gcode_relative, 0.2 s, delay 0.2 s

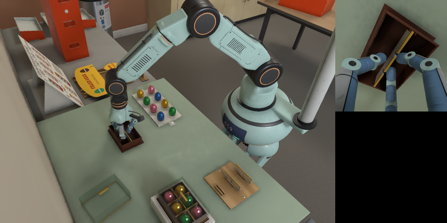R 501 -174 28, -2 2 -100, 100 1 -2, 20, tips 0 -18 147, 16 9 146, -16 9 146. Base. Camera 759 506 800, -42 -61 -68, -84 55 3

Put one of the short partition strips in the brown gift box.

G91 G1 X-11.6 Y24.2 Z19.1 A0.0 B0.0 C0.0 S25.6
M100 (thumb) 0.0 -1.6 0.0
M100 (index) 1.1 0.5 0.9
M100 (middle) -2.1 0.5 0.9
